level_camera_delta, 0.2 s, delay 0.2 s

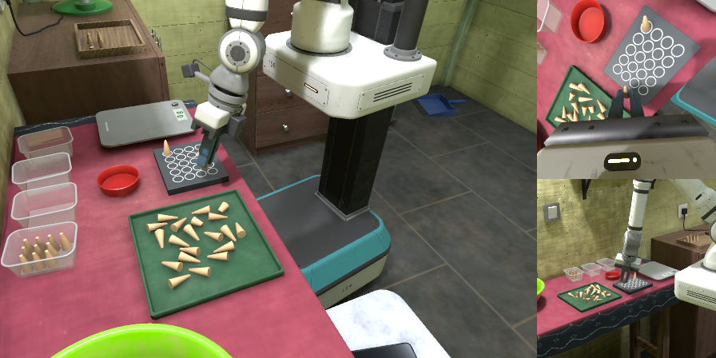R -105 442 614, -32 94 -10, 38 23 89, 11. Base. Camera 506, 2 62 78, 100 -4 0

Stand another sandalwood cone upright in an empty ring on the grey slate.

R467515572546503553498 B500500500
